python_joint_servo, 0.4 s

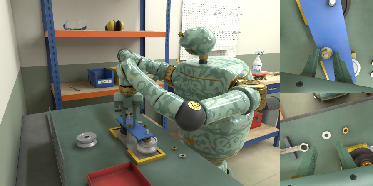R joints 130 47 -100 134 -100 102 -126, 359 -164 115, -1 1 -100, 2 100 1, 40. L joints 97 9 -65 88 146 -151 -161, 497 12 117, -1 0 -100, -86 51 1, 29. Torso joints 235. Base. Camera 822 716 446, -45 -85 -26, -88 47 0
right.servo_j([2.275, 0.818, -1.737, 2.341, -1.742, 1.780, -2.192])
right.gripper.move(0.040)
left.servo_j([1.688, 0.153, -1.135, 1.541, 2.548, -2.633, -2.810])
left.gripper.move(0.029)
torso.move(0.235)
base.move(0.000, 0.000, 0.000)

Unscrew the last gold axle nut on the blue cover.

left.servo_j([1.679, 0.153, -1.135, 1.545, 2.536, -2.631, -2.808])
left.gripper.move(0.000)
